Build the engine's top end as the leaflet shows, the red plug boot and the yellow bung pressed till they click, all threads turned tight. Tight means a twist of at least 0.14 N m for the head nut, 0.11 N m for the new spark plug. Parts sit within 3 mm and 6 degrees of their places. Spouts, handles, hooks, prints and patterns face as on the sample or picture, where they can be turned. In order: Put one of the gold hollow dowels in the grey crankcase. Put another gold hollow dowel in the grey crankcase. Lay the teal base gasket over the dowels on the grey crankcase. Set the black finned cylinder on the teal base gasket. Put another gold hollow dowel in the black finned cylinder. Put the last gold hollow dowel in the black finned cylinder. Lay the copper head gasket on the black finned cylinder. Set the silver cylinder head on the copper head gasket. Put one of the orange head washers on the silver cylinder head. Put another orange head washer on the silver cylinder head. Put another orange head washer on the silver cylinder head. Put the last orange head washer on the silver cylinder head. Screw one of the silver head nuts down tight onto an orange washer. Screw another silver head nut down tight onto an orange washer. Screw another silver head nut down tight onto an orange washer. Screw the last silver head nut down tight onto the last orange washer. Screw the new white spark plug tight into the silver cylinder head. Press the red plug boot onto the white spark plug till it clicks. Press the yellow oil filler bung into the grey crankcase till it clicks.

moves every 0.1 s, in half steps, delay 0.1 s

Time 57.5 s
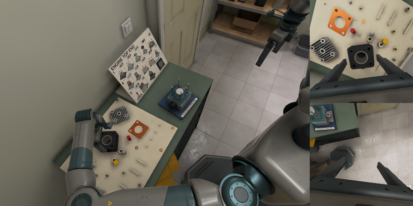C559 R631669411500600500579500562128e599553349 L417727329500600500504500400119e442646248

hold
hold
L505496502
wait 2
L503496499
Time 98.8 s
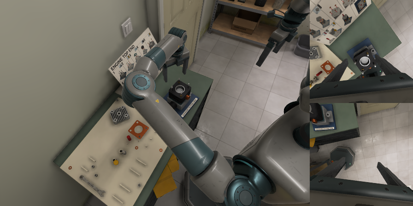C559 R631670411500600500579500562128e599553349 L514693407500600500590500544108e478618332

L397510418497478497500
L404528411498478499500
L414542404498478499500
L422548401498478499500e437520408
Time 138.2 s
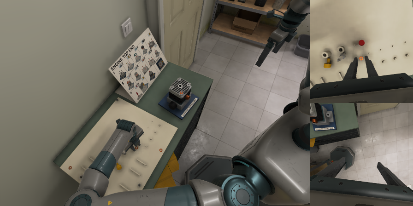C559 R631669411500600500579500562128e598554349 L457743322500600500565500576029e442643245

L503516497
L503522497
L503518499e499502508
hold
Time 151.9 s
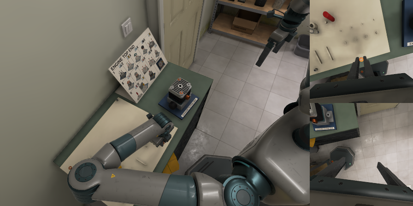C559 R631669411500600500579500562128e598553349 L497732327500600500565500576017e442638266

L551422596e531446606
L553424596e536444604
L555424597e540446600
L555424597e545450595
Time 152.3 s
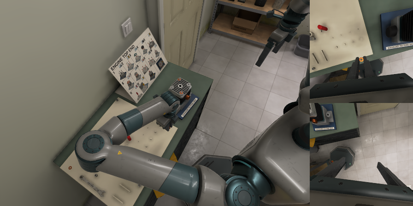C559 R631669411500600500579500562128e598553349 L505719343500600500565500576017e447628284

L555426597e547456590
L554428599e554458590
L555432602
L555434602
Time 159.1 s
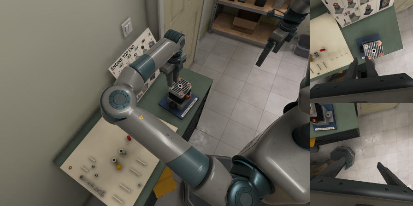C559 R631669411500600500579500562128e599553349 L506683383500600501572499570030e463612309

L390540428500510500500e438536408
L390540428499510502500e445540409
L388540427497510501500e450542411
L390538428497510501500e455540410
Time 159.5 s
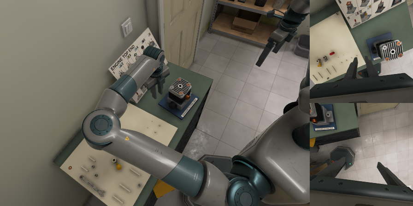C559 R631669411500600500579500562128e599553349 L486690370500600500576500565030e452618292

L389538430500510500500
L390540428499510502500
L390540428499510502500
L390538428499510502500
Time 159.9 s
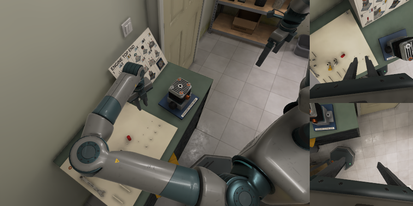C559 R631669411500600500579500562128e599553349 L469696360500600500579500561030e447623279

L391538431500510500500e482536419
L389538430500510500500e486532424
L392538429499510502500e490530430
L390538428499510502500e493530433
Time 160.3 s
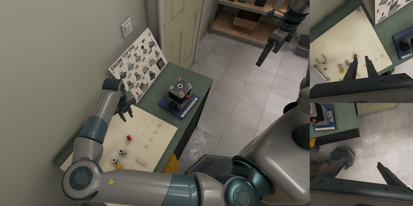C559 R631669411500600500579500562128e599553349 L446705346501600500583499555030e443631261

L391538431499510502500e496530437
L389538430501510503500e497526448
L391538431501510503500
L392538429499510502500
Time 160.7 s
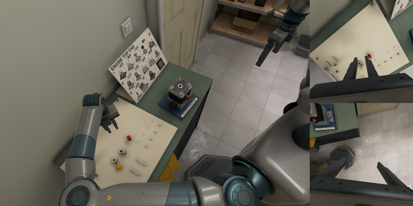C559 R631669411500600500579500562128e599553349 L429711335500600500586500550030e442635252

L392538429499510502500
L391538431499510502500
L389538430499510502500
L389538430501510503500
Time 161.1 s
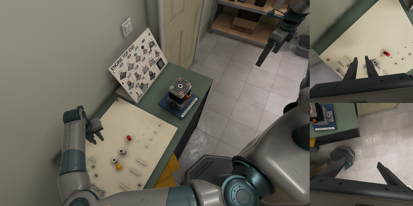C559 R631669411500600500579500562128e599553349 L409718323501600500589499545030e442640245

L390538428501510503500
L392538429501508503500e498518510
L393538432499508502500
L395538435499510502500
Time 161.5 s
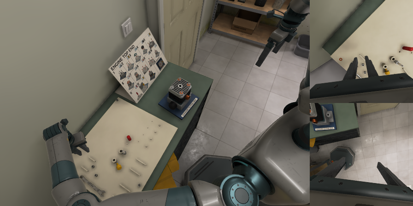C559 R631669411500600500579500562128e599553349 L389726310501600500592499540030e442644244

L401538438499510502500
L411540444501508503500
L425546453501506503500
L441550465501506503500
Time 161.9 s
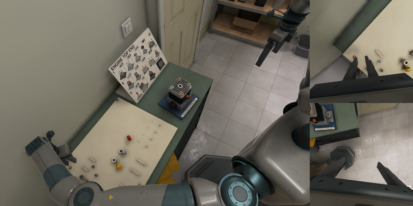C559 R631669411500600500579500562128e599553349 L372733299501600500594499535030e441649251

L465550480
L484544491
L498528499
L504510502499500502500
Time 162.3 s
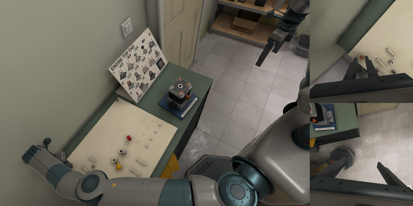C559 R631669411500600500579500562128e599553349 L365742295501600501595499533030e442657261

L504500500
hold
hold
L504506500
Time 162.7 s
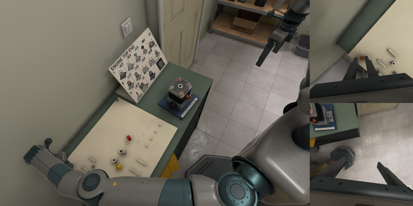C559 R631669411500600500579500562128e599553349 L365743296500600500595500533030e442658262

L504514500
L504518500
L504516500
hold
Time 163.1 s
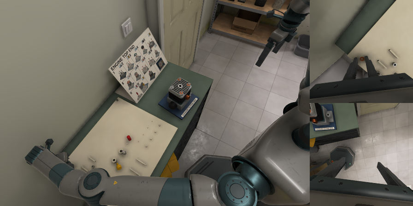C559 R631669411500600500579500562128e599553349 L365746296500600500595500533030e442660263

hold
hold
hold
L505502498500500500470
hold
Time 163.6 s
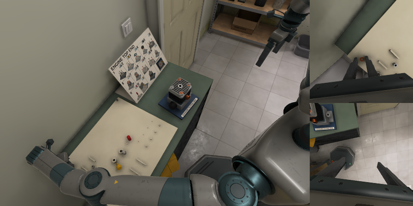C559 R631669411500600500579500562128e599553349 L365746296500600500594500533030e442660263

hold
hold
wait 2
L506488501
L512470503
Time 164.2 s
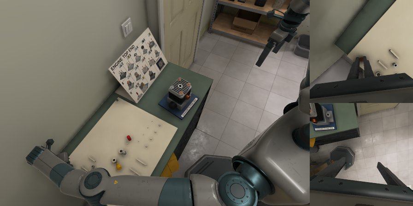C559 R631669411500600500579500562128e599553349 L365746296500600500594500533016e442660263

L529450518
L553438533
L580438552
L598444564
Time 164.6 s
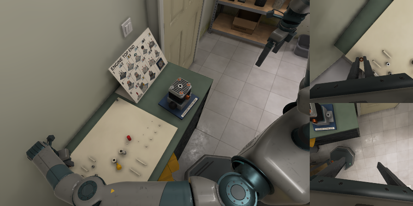C559 R631669411500600500579500562128e599553349 L370739299499600500594501533016e441655256

L608452571e501462468
L613460575
L613462575
L614464578
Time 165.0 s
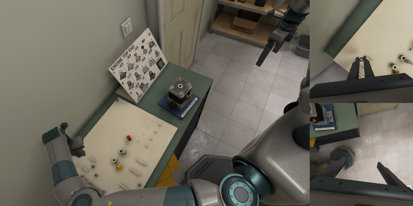C559 R631669411500600500579500562128e599553350 L388731312499600500594501533016e442647247

L614462578
L616462579e499478526
L615462576e499474537
L614462578
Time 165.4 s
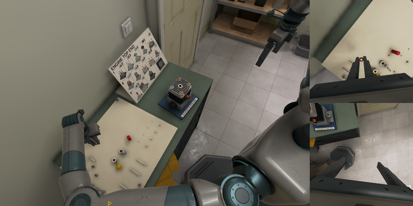C559 R631669411500600500579500562128e599553350 L408725325499600500594501533016e442643247

L613464575
L614464578
L613464575
L614462578
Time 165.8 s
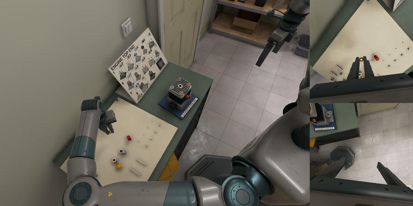C559 R631669411500600500579500562128e598554349 L427719339499600500594500533016e442639254

L613464575
L612464577e509472581
L613464575
L613464575
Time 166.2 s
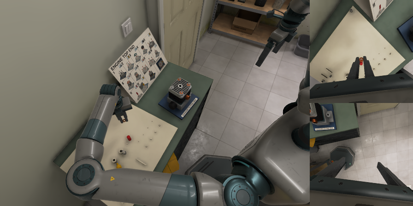C559 R631669411500600500579500562128e598554349 L446713352500600500594500533016e443636266

L615464576
L612462577
L612462577e532472600
L612464577e536472600
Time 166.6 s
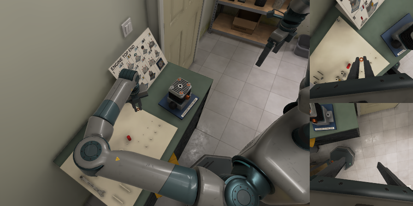C559 R631669411500600500579500562128e598554349 L466707366500600500594500533016e446631281

L613464575e542470600
L613464575
L613464575
L611466575
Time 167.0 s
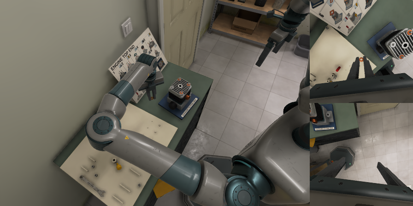C559 R631670411500600500579500562128e598553349 L485701379500600500594500533016e453625299

L606470572
L599476567
L586486557
L572500546
